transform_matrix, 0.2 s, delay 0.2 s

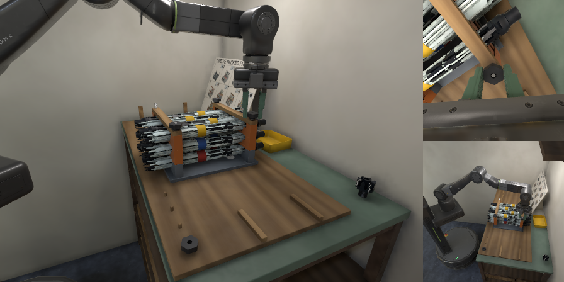R 486 -607 170, 1 0 -100, 28 -96 0, 30. Base. Camera -151 -734 343, 87 34 -37, 37 -93 1
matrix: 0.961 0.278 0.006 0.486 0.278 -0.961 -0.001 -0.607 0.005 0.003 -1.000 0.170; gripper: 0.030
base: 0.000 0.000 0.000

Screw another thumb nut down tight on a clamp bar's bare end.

matrix: 0.791 -0.612 0.002 0.486 -0.612 -0.791 0.004 -0.607 -0.001 -0.004 -1.000 0.170; gripper: 0.000
